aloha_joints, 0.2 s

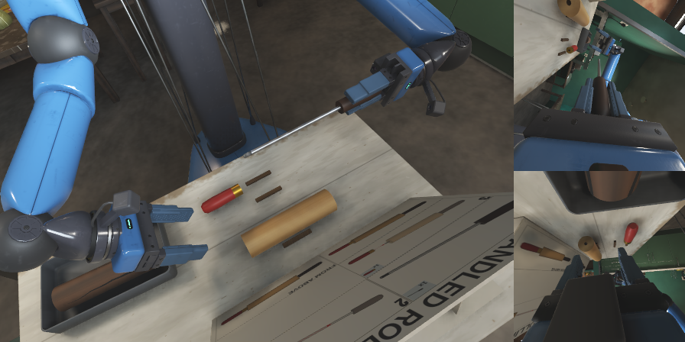R joints 26 19 69 44 -101 72, 525 -268 87, 12 70 -70, -99 10 -6, 67. L joints 13 22 44 82 -106 168, 498 96 136, -8 -100 -1, 24 -3 97, 26. Torso joints 759. Base. Camera 779 -218 541, -53 19 -83, 53 84 -14
[0.232, 0.389, 0.761, 1.434, -1.848, 2.940, 0.27, 0.462, 0.327, 1.213, 0.764, -1.756, 1.249, 0.72, 0.759, 0.000, 0.000, 0.000]

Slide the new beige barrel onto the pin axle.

[0.232, 0.388, 0.762, 1.436, -1.849, 2.940, 0.00, 0.362, 0.336, 1.181, 0.791, -1.692, 1.316, 0.72, 0.759, 0.000, 0.000, 0.001]
